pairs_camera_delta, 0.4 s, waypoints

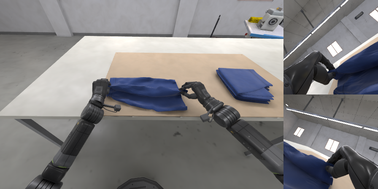R 217 -28 576, -51 -9 86, -14 -97 -19, 0, tips 17 33 124, 22 48 125, 4 48 126, -13 47 122, -27 49 109. L -194 -56 623, -1 -19 98, -1 98 19, 1, tips 15 -32 124, 21 -47 125, 8 -48 126, -12 -47 122, -28 -49 109. Base. Head -6 38. Camera 480, 1 -70 -72

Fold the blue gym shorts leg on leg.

R: position x=+0 y=+35 z=+11 rotation rx=-3.3 ry=+0.6 rz=-0.5 thumb thumb_x=+3 thumb_y=+32 thumb_z=-14 index index_x=-4 index_y=-18 index_z=-9 middle middle_x=+2 middle_y=-10 middle_z=-6 little little_x=+0 little_y=+0 little_z=+0 | L: position x=+0 y=+21 z=+7 rotation rx=-4.5 ry=+0.1 rz=-0.2 grip=-1 thumb thumb_x=+4 thumb_y=-29 thumb_z=-12 index index_x=-2 index_y=+18 index_z=-9 middle middle_x=-3 middle_y=+10 middle_z=-6 ring ring_x=+0 ring_y=+0 ring_z=+0 little little_x=+0 little_y=-1 little_z=+0
